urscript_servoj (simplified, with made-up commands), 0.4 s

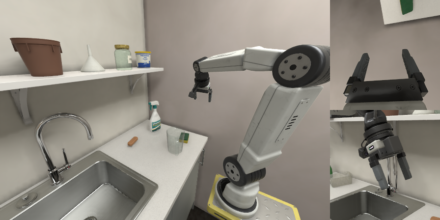R joints 39 -16 112 -21 68 -123, 335 -262 385, 1 -43 -90, 100 -2 2, 68. Camera 159 401 575, 49 -79 -37, -85 -53 0
servoj([0.6809, -0.2735, 1.9496, -0.3625, 1.1872, -2.1391])
rq_move(0)

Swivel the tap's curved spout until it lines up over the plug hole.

servoj([0.6593, -0.2630, 1.9471, -0.3429, 1.1878, -2.1086])
